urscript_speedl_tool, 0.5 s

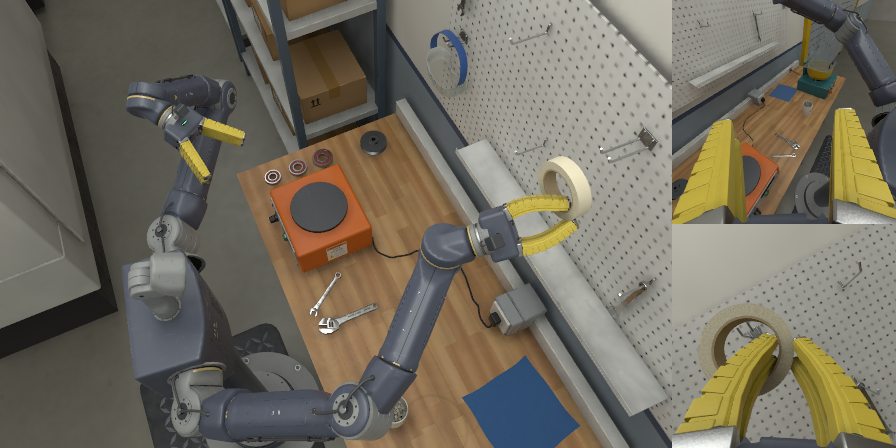R 352 894 493, 92 -38 10, 32 57 -75, 16. L -342 1096 780, 78 37 -51, -52 -8 -85, 110. Camera 1739, -6 88 48, 100 7 0

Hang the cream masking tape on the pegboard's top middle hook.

speedl(in_tool([-0.005, -0.019, 0.041, 0.03, 0.00, -0.07]), a=5) # right
rq_move(254) # right
speedl(in_tool([0.000, 0.000, 0.000, 0.00, 0.00, 0.00]), a=5) # left
rq_move(0) # left
